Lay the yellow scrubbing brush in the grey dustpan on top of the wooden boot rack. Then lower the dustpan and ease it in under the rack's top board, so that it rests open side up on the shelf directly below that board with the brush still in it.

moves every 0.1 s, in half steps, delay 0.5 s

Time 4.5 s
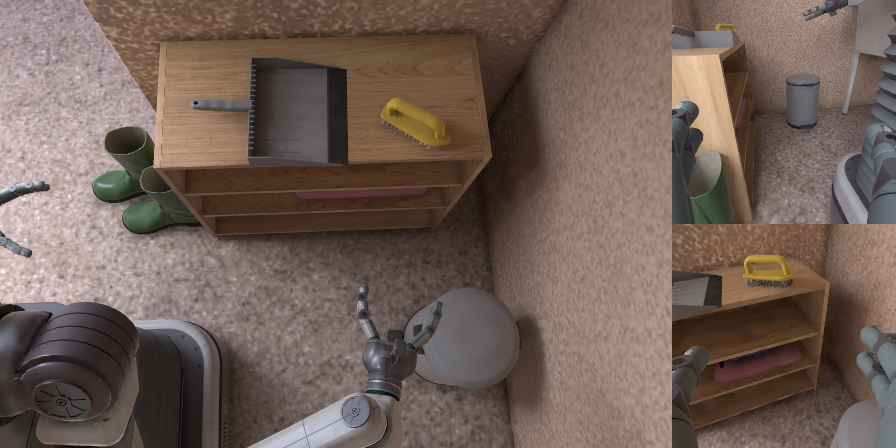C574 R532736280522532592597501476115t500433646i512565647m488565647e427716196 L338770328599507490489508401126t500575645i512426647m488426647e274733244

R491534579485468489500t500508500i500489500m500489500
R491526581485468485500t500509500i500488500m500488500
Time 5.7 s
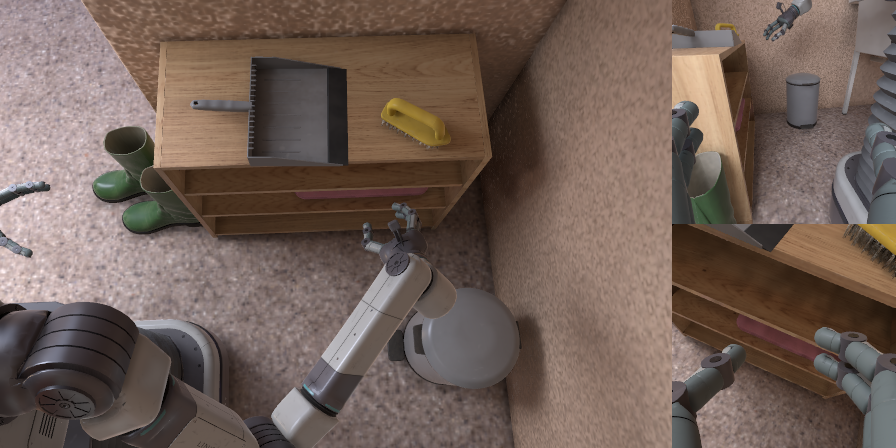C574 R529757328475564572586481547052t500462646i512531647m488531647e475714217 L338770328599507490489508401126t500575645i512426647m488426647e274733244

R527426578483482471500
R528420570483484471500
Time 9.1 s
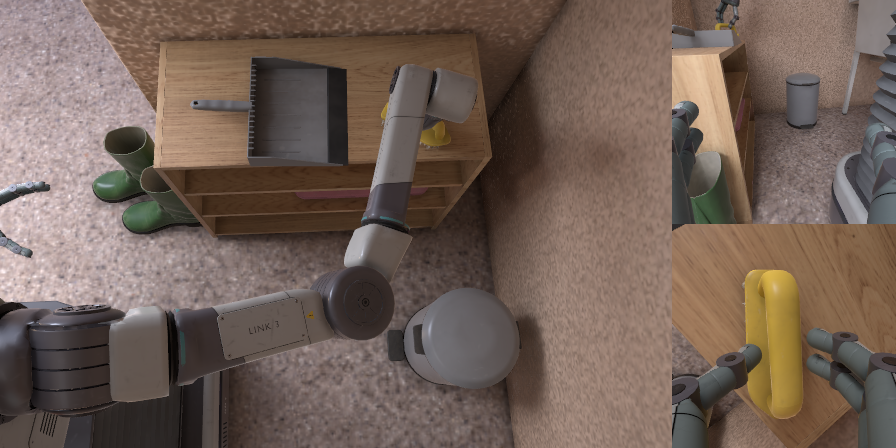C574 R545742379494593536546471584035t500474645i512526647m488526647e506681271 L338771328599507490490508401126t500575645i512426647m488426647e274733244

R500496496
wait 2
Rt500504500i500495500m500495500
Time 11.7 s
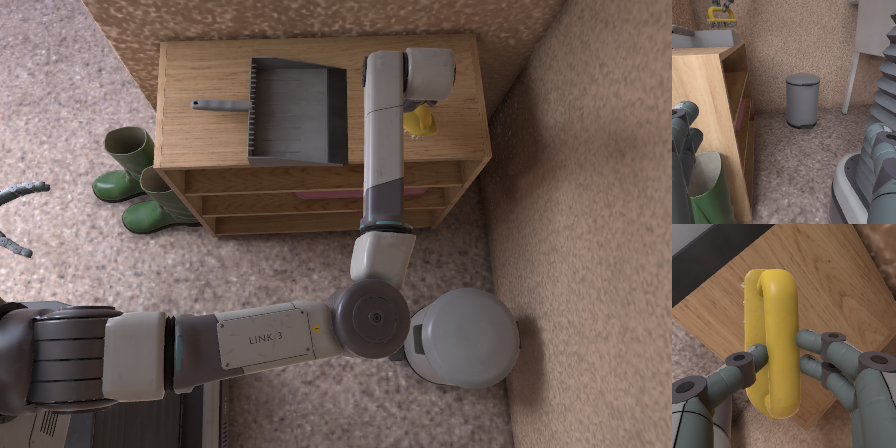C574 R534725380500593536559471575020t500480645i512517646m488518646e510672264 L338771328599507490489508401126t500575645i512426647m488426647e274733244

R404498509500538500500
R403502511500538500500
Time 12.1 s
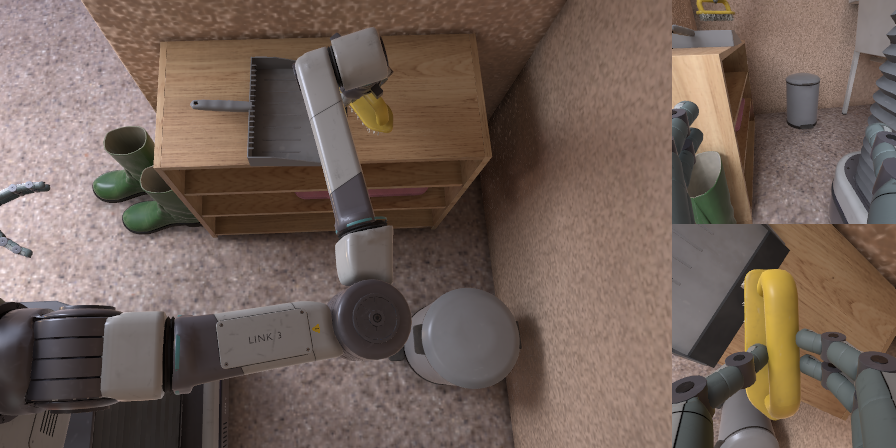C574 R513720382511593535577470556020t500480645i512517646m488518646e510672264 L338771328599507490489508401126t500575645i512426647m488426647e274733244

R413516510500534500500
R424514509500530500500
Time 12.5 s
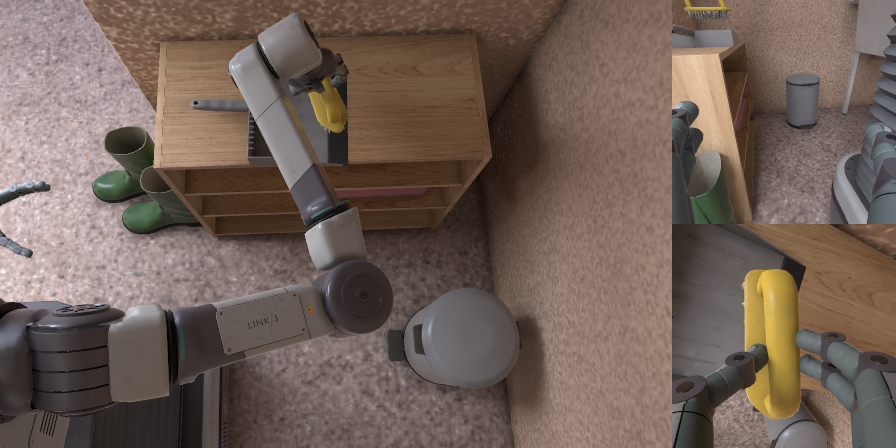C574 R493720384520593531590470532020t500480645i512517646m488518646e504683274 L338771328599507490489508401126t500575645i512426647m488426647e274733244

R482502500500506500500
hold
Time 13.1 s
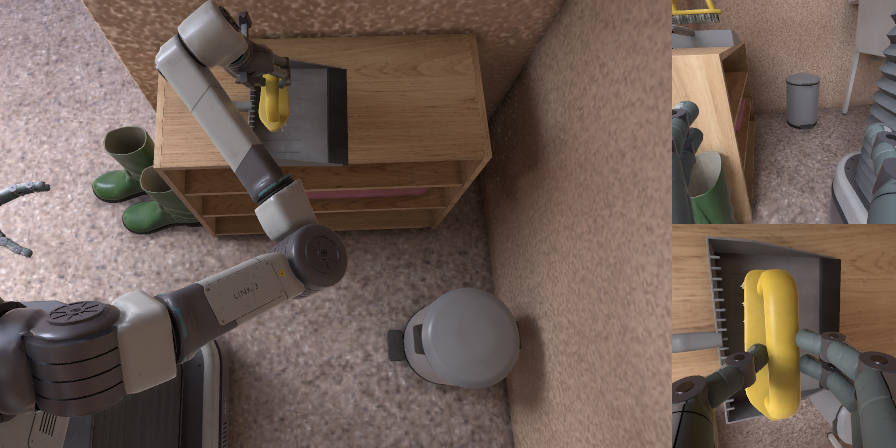C574 R469725388528593523596471502020t500480645i512517646m488518646e490697290 L338771328599507490490508401126t500575645i512426647m488426647e274733243

R500498500
hold
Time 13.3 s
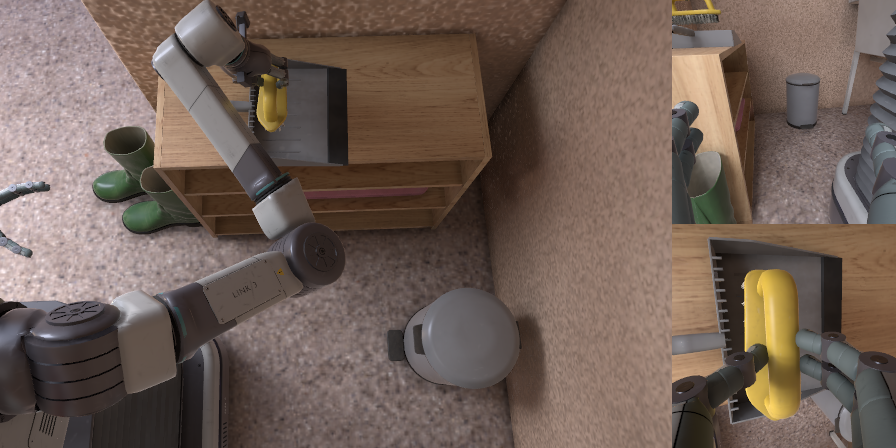C574 R469725388528593523596471501020t500480645i512517646m488518646e489698290 L338770328599507490489508401126t500575645i512426647m488426647e274733243

R500496498
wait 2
R500508498504498500500
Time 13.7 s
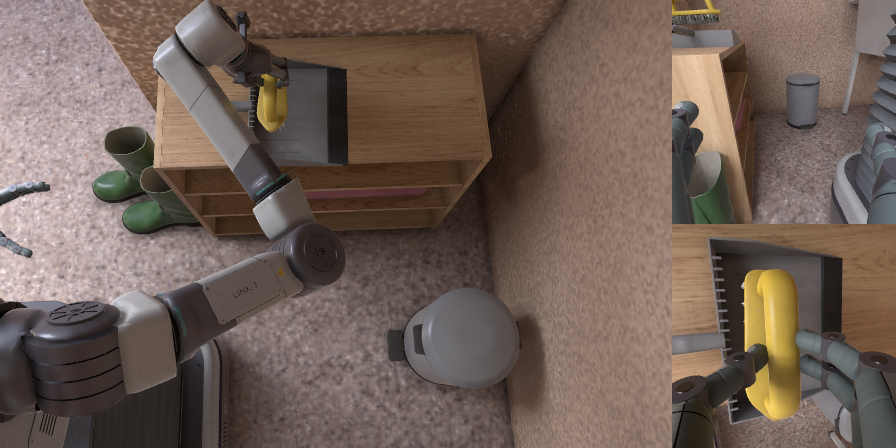C574 R469725388528593523596471501020t500480645i512517646m488518646e489698290 L338771328599507490490508401126t500575645i512426647m488426647e274733243

R500520496506498499500e505500488
R500530496506498499500
R500536496506496499500
R500542496
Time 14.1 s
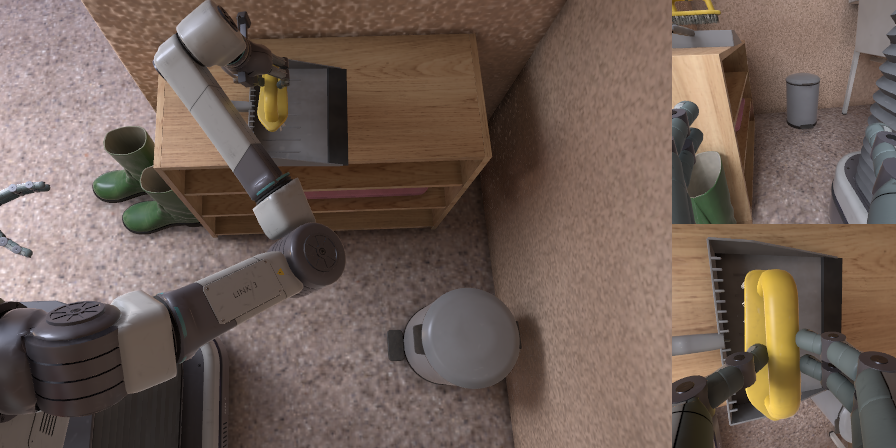C574 R469725388528593523596471501020t500480645i512517646m488518646e489698290 L338771328599507490489508401126t500575645i512426647m488426647e274733244

R500538498502498498500
R500530498
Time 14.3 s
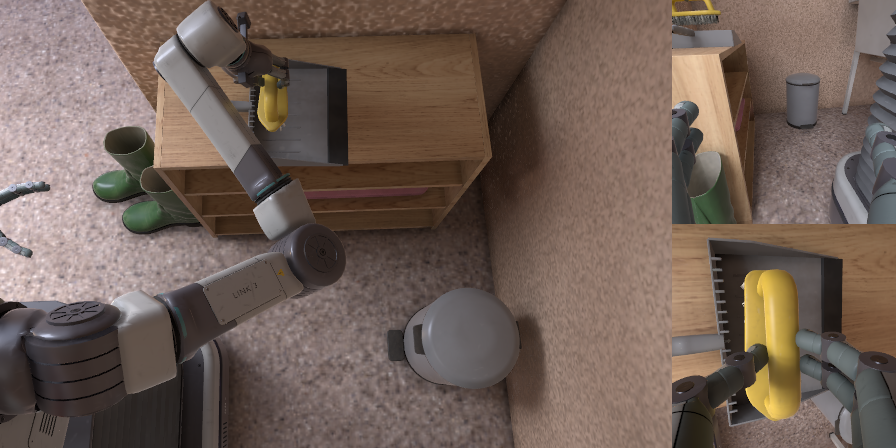C574 R469726388528593524596471502020t500480645i512517646m488518646e489698289 L338771328599507490489508401126t500575645i512426647m488426647e274733244

R500520498
R500514498
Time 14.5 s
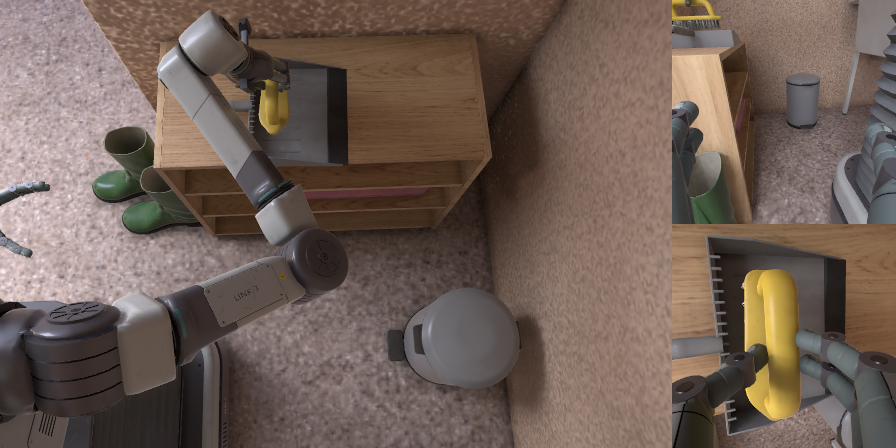C574 R469729388528592526596470502020t500480645i512517646m488518646e490698287 L338770328599507490490508401126t500575645i512426647m488426647e274733244

R498508498
hold
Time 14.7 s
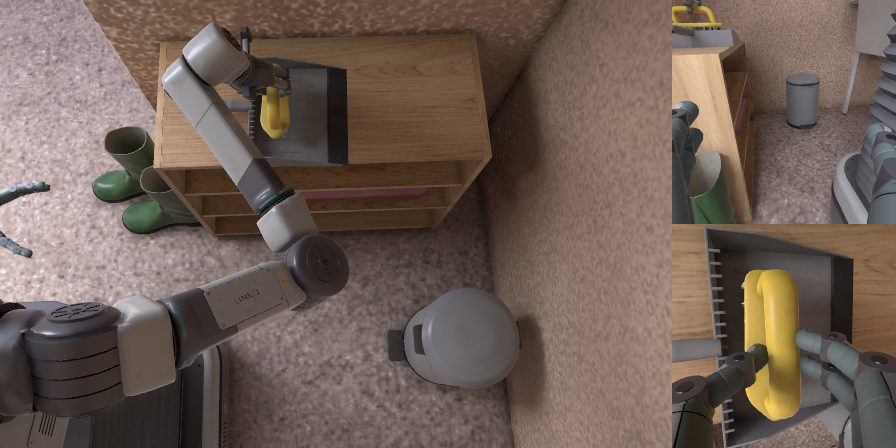C574 R469735388528592528595470503020t500480645i512517646m488518646e491699285 L338771328599507490489508401126t500575645i512426647m488426647e274733244

Ri500490497
hold
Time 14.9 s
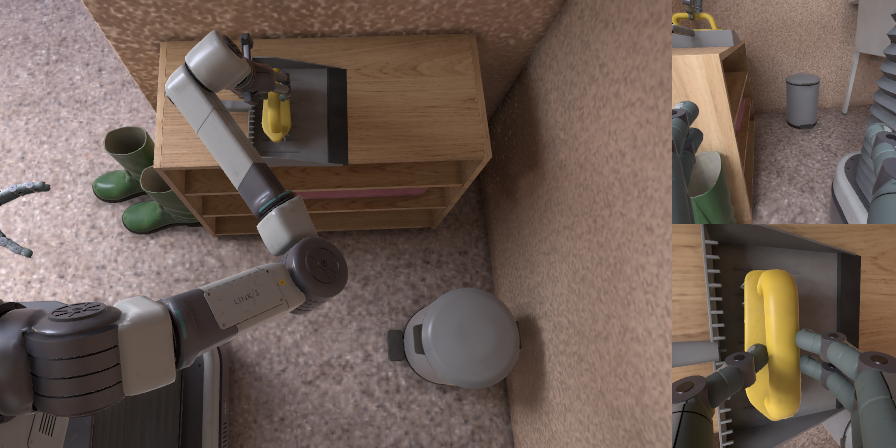C574 R469738388529592528595469503020t500480645i512517646m488518646e490700284 L338771328599507490489508401126t500575645i512426647m488426647e274733244

R500496498
Rt500512496i500492498m500490497
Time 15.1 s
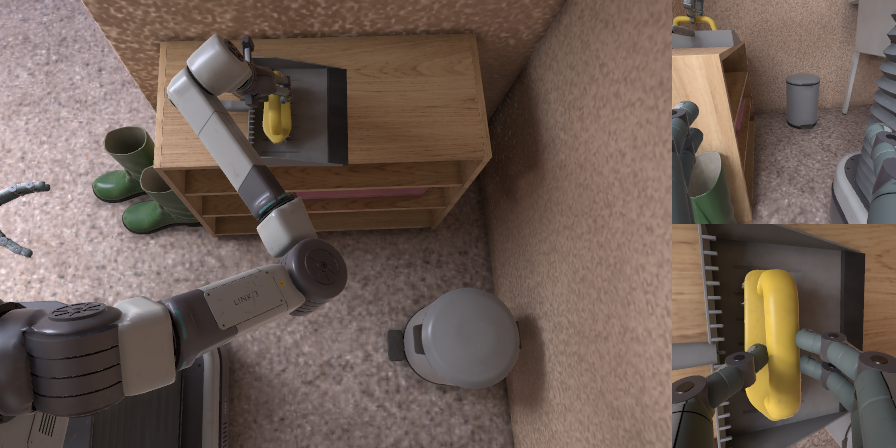C574 R469741388529592528595469503020t500480645i512517646m488518646e490701284 L338771328599507490489508401126t500575645i512426647m488426647e274733244

Rt500504499i500497499m500496499
Rt500499500i500501500m500501500
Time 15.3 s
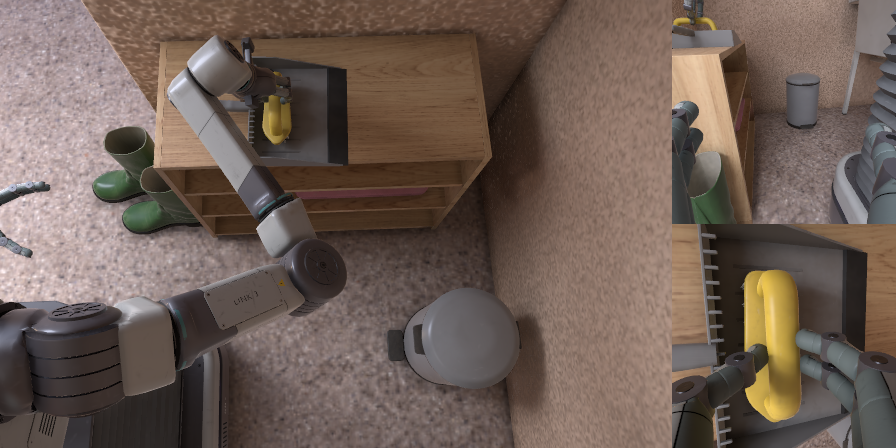C574 R469741388529592528595469503020t500481645i512517646m488519646e490701284 L338771328599507490489508401126t500575645i512426647m488426647e274733244

Rt500499500i500501500m500501500
Rt500498500i500502500m500502500
Rt500498500i500502500m500502500
Ri500503500
Rm500502500
Rt500499500i500503500
hold
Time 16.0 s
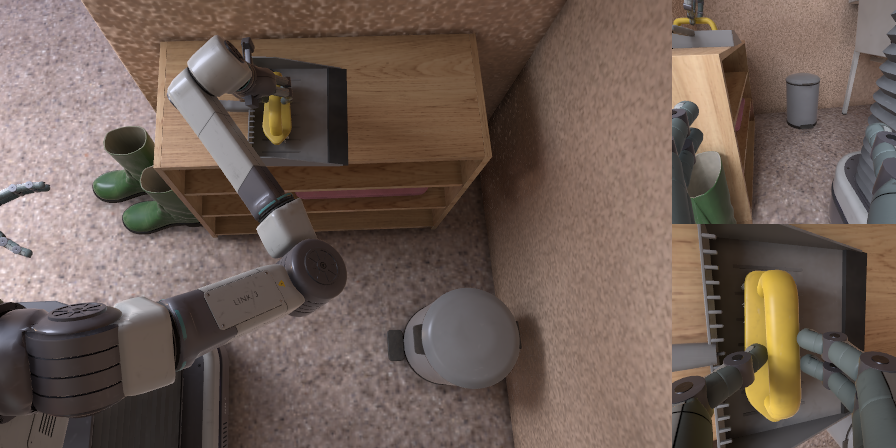C574 R469741388529592528595469503024t500478645i512519646m488521647e490701284 L338771328599507490489508401126t500575645i512426647m488426647e274733244

R498494496t500499500
R493480493
R489464487502498500500
R486452481504494498500e514486497
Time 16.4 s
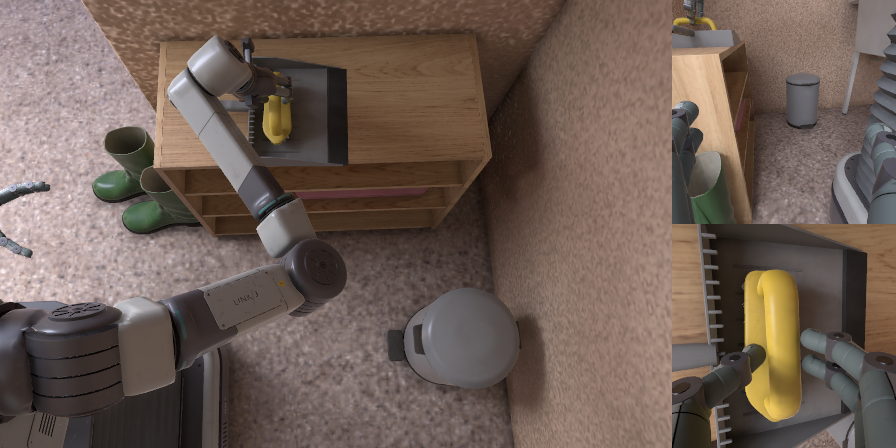C574 R469741388529592528595469503029t500476645i512522646m488523647e490701284 L338771328599507490489508401126t500575645i512426647m488426647e274733244

R486450477505490493500e517482492
R486454477511484489500e521482484
R486462477515478487500
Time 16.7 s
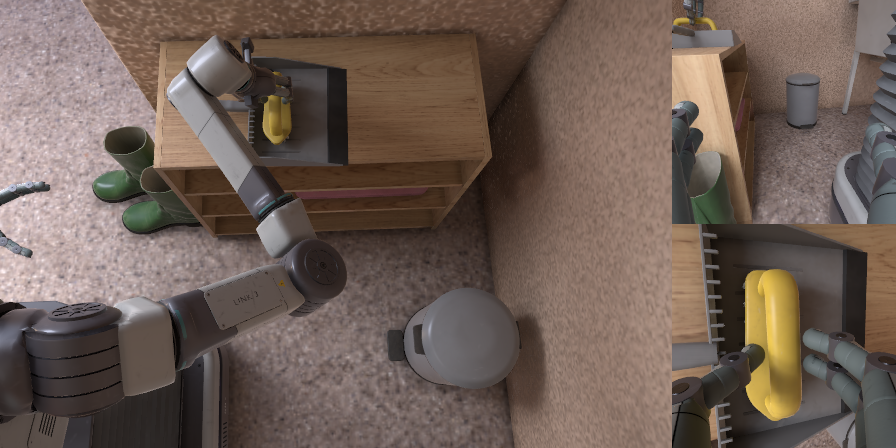C574 R469741388529592528595469503030t500476645i512523647m488523647e490701284 L338771328599507490489508401126t500575645i512426647m488426647e274733244

R486472477515472487500
R486476479517470484500
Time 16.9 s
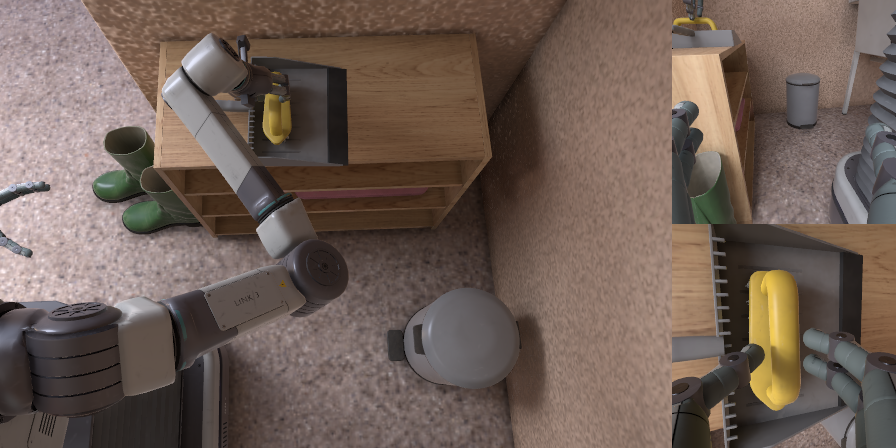C574 R468736386528591529595469504030t500476645i512523647m488523647e490700283 L338771328599507490489508401126t500575645i512426647m488426647e274733244

R486484483518472482500
R484488483518472480500
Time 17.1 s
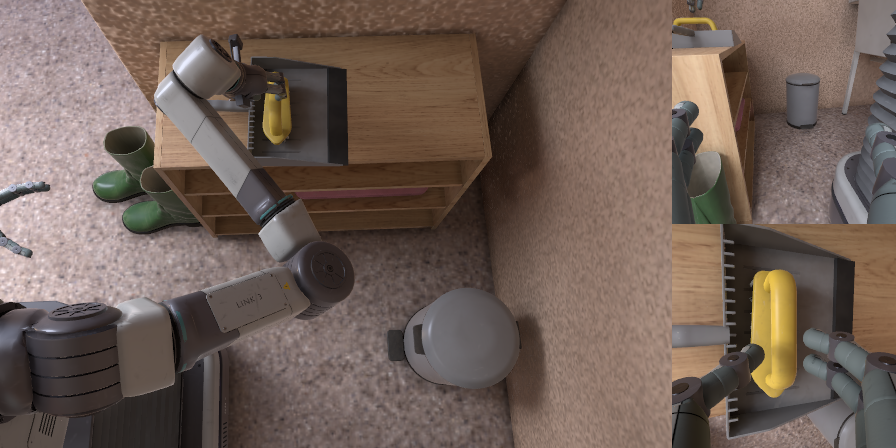C574 R466731384530589533594466507030t500476645i512523647m488523647e493698282 L338770328599507490490508401126t500575645i512426647m488426647e274733244

R485492485518472480500
R483494486518472480500
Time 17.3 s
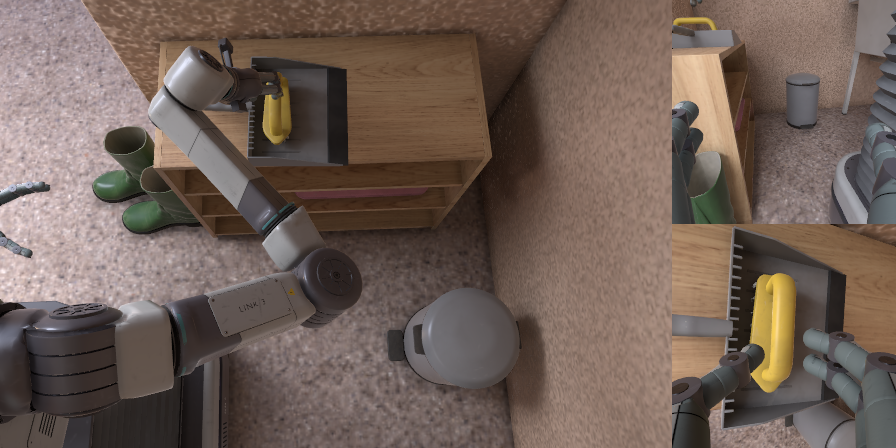C574 R465728382531586541591460514030t500476645i512523647m488523647e496696279 L338771328599507490489508401126t500575645i512426647m488426647e274733244

R481498486516472480500
R479500488516474478500
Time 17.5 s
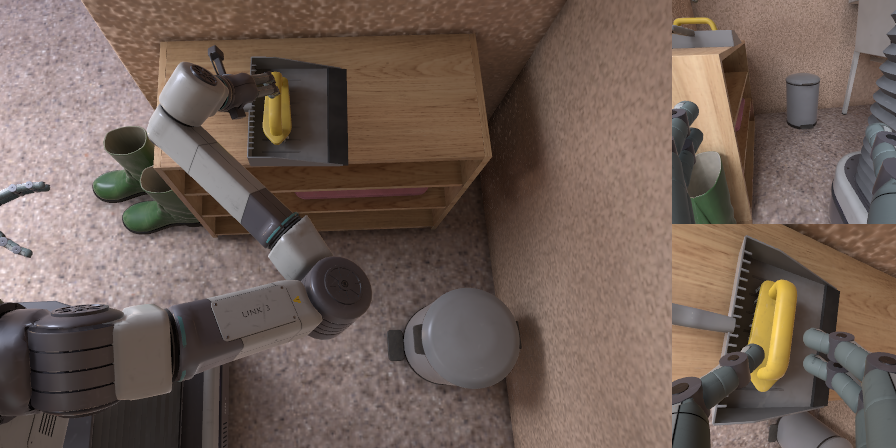C574 R463726380531581550586454521030t500476645i512523647m488523647e499693275 L338771328599507490489508401126t500575645i512426647m488426647e274733244

R479504490518474476500
R479506492516474476500e507488489
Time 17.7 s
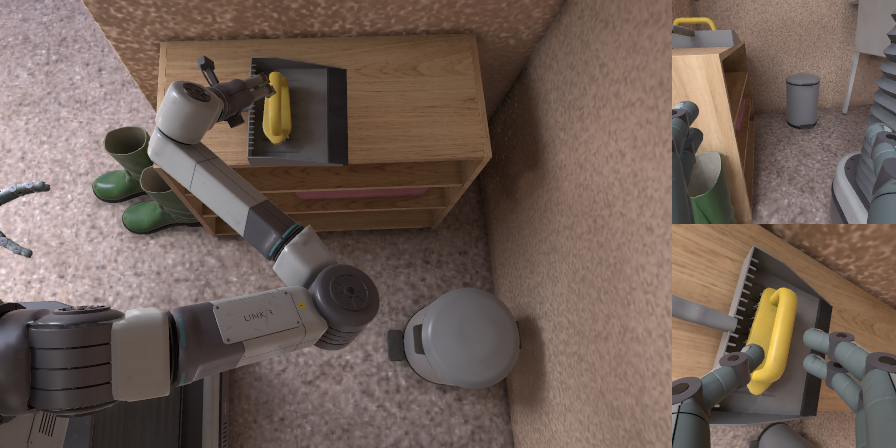C574 R461724379532575558580446526030t500476645i512523647m488523647e502690271 L338771328599507490489508401126t500575645i512426647m488426647e274733244

R479508494516474476500
R479508494516474478500
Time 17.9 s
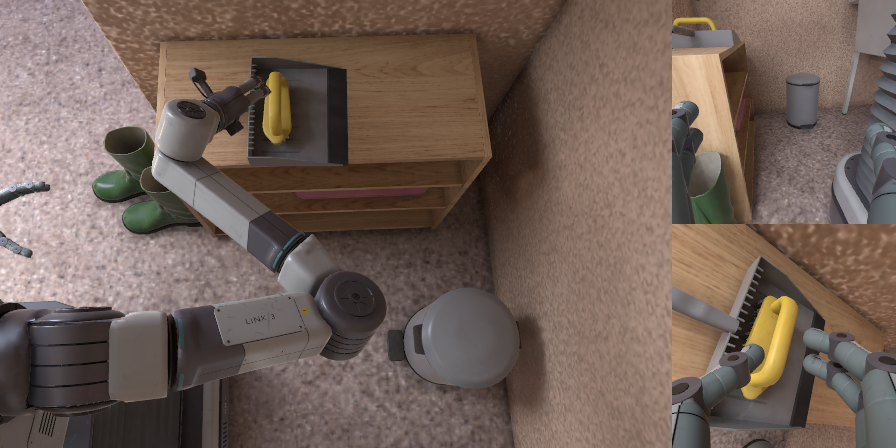C574 R460724378530568566572438531030t500476645i512523647m488523647e504687268 L338771328599507490489508401126t500575645i512426647m488426647e274733244

R477512494514474477500
R476512496514474477500
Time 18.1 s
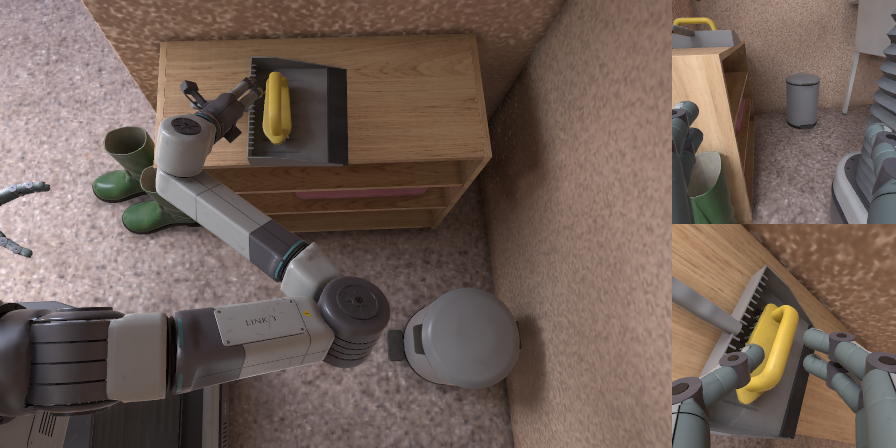C574 R457725377529562573563430534030t500476645i512523647m488523647e505685265 L338771328599507490489508401126t500575645i512426647m488426647e274733244

R476516496514474477500
R476516496514474475500
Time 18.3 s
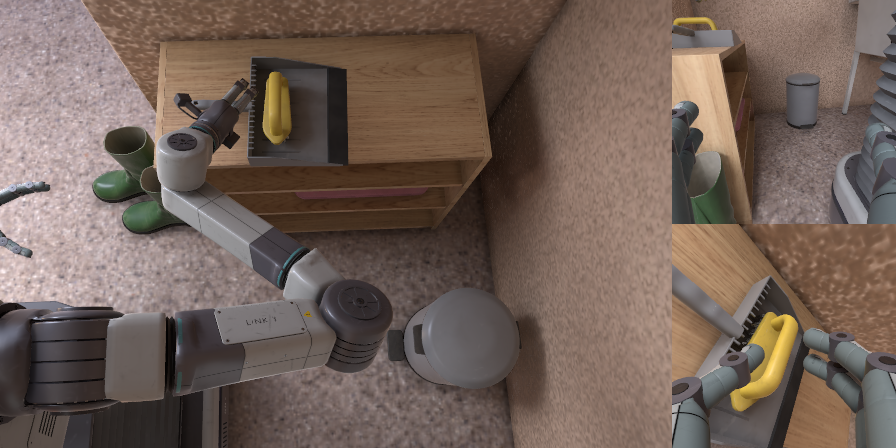C574 R455725377527555579553423535030t500476645i512523647m488523647e506683264 L338771328599507490490508401126t500575645i512426647m488426647e274733244

R476518496514474475500
R478520498512476477500
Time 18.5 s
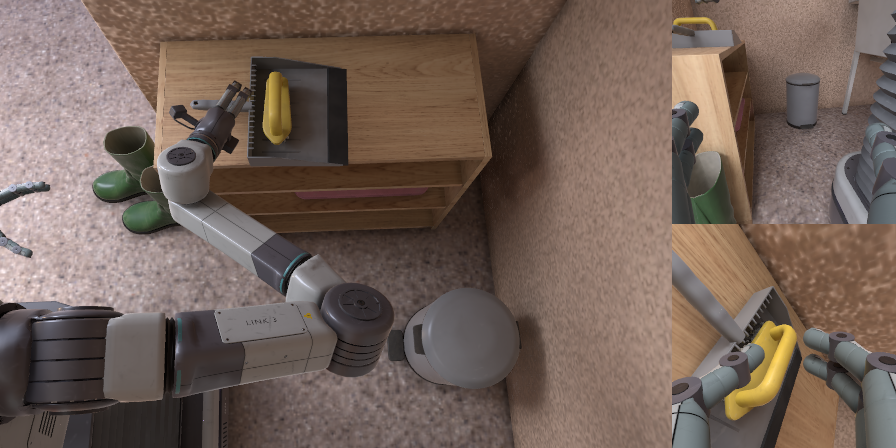C574 R452727376523548585543417535030t500476645i512523647m488523647e507683263 L338771328599507490489508401126t500575645i512426647m488426647e274733244

R484528497510480481500
R489534495509486485500
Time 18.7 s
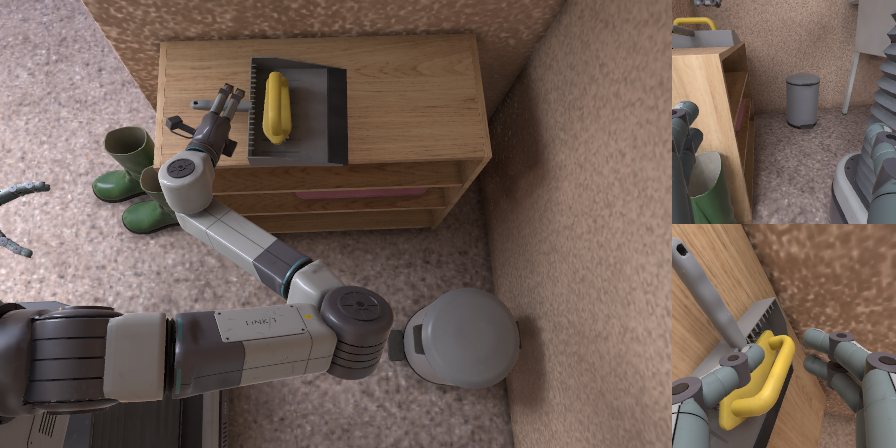C574 R450728376519541589531412535030t500476645i512523647m488523647e507683262 L338771328599507490489508401126t500575645i512426647m488426647e274733244

R495542492505490489500
R501546492503494494500e492518501
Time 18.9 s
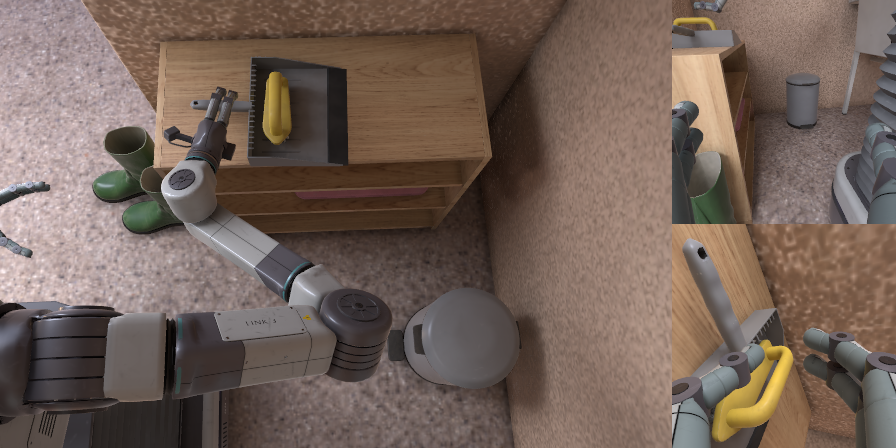C574 R447730376514535593519407533030t500476645i512523647m488523647e507684261 L338771328599507490489508401126t500575645i512426647m488426647e274733244

R503542494
R504530496
